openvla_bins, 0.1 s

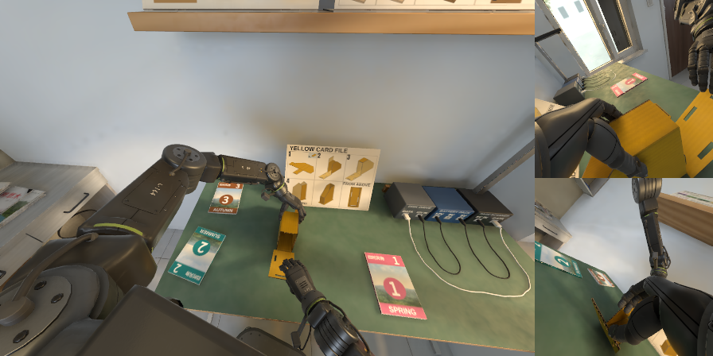R 57 304 561, -23 28 93, -38 -91 18, 27, tips 13 18 105, 18 58 105, 3 58 105, -10 58 102, -23 59 92. L 90 159 683, -3 89 45, -98 -11 16, 61, tips 13 1 105, 17 -72 105, 3 -72 105, -11 -71 102, -23 -72 92. Base. Head 22 44. Camera 734, 0 -71 -70

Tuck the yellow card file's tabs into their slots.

131 111 132 128 128 128 68 128 128 128 128 128 128 128 128 128 128 128 128 128 128 128 128 128 128 128 128 128 145 128 128 128 128 128 128 128 128 128 128 128 128 128 128 128 128 128 128 128 128
